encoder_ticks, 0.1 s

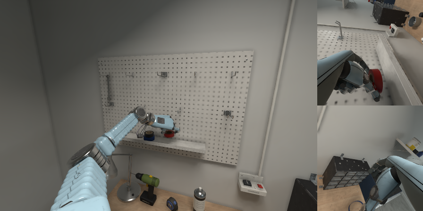R joints 97 32 -60 82 -126 89 -114, 614 46 1489, 0 0 -100, 100 0 0, 108, tips 16 23 126, 25 155 127, 7 155 127, -11 156 122, -28 156 103. L joints -5 77 32 65 99 -54 -88, 443 709 1380, 33 62 -71, -88 47 0, 28, tips 17 -52 128, 16 -125 128, 6 -69 76, -9 -64 58, -22 -63 51. Torso joints 697. Camera 54 84 1708, 45 87 -22, 89 -46 0
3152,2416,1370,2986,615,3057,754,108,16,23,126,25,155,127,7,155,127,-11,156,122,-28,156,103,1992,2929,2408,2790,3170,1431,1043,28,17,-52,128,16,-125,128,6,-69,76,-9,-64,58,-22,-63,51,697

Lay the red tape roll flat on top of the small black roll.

3152,2416,1370,2987,614,3057,755,108,16,23,126,25,155,127,7,155,127,-11,156,122,-28,156,103,1922,2934,2487,2772,3159,1425,1051,14,17,-68,127,18,-103,126,7,-68,73,-10,-65,58,-21,-63,51,697
